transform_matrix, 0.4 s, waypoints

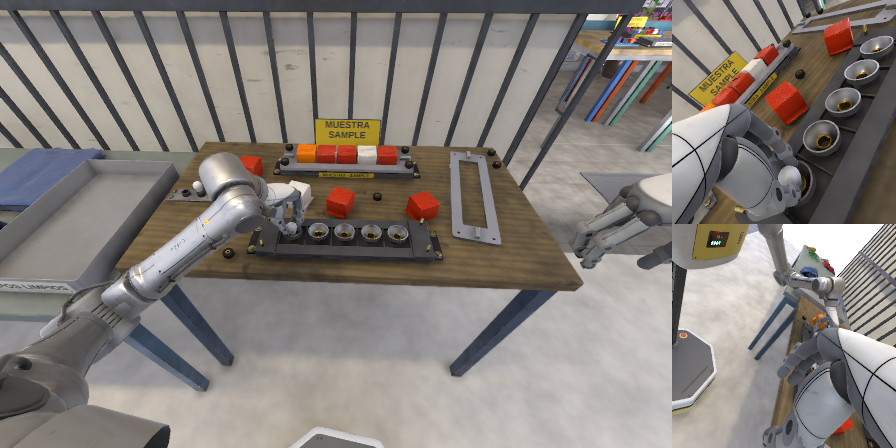R 416 -321 1112, 0 0 -100, 0 100 0, 59, tips 12 13 134, 26 88 135, 7 88 135, -11 44 71. L 575 211 912, 0 -5 -100, -93 37 -2, 17, tips 15 -31 134, 26 -64 136, 6 -63 134, -11 -47 60. Base. Head 11 46. Camera 129 13 1410, 68 13 -72, 18 -98 0
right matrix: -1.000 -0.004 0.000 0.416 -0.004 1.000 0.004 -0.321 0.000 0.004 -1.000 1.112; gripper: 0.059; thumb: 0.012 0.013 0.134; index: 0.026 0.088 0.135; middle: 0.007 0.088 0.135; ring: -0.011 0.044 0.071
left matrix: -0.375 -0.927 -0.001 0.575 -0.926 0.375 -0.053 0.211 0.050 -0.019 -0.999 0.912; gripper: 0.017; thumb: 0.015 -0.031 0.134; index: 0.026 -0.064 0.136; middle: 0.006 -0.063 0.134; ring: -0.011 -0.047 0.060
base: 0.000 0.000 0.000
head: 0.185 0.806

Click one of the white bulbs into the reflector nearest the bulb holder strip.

right matrix: -1.000 -0.004 -0.002 0.418 -0.004 1.000 0.002 -0.321 0.002 0.002 -1.000 1.111; thumb: 0.012 0.012 0.134; ring: -0.011 0.043 0.071
left matrix: -0.375 -0.927 -0.010 0.575 -0.925 0.375 -0.052 0.211 0.052 -0.010 -0.999 0.903; gripper: 0.002; thumb: 0.019 -0.065 0.120; index: 0.022 -0.046 0.129; middle: 0.005 -0.049 0.128
